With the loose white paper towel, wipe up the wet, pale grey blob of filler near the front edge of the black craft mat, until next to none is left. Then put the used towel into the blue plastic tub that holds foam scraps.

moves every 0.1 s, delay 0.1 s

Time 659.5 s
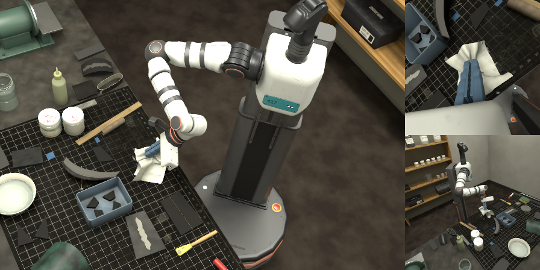C554 R499878499436577496494500600002e503816556

hold
hold
hold
hold
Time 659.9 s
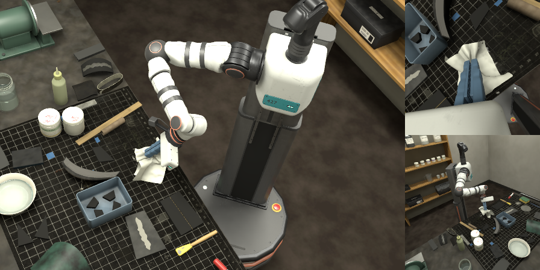C554 R499878499436577496494500600002e503816556

hold
R507495505500503499500
R513491510500507498500
R516487514501510497500
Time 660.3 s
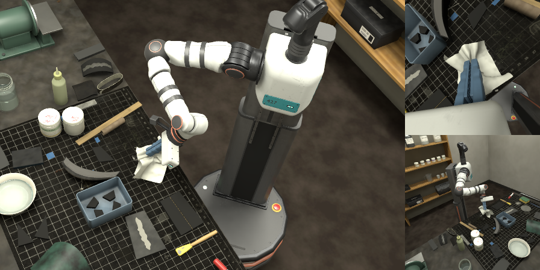C554 R500877500437578498497501600002e503815555

R518487517501512497500
R514493519500513498500
R509500520500512498500
R506505517501508499500
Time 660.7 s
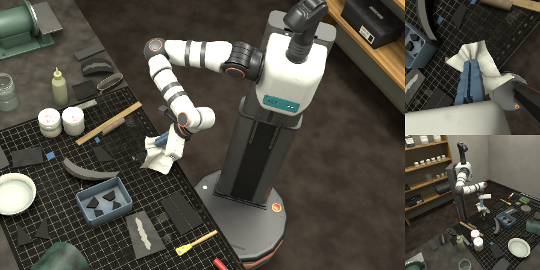C554 R507873508441580508515501599002e502813554

R504508511501504500500
R503509507500502500500
R502508506
R502507506500501500500
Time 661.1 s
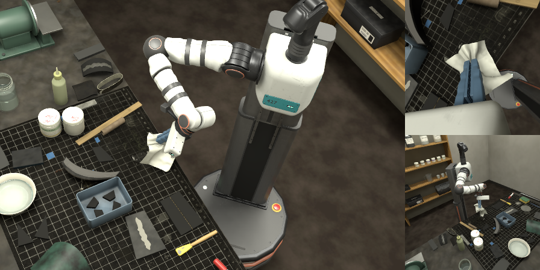C554 R508876513442580512521500598002e501810554

R503507505
R503506504
R502506504500501500500
R502505503
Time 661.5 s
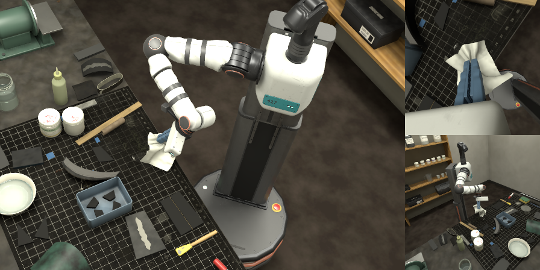C554 R509879515442580513522500598002e501809554

R503504503
R503504503
R502505504500501500500
R502505504
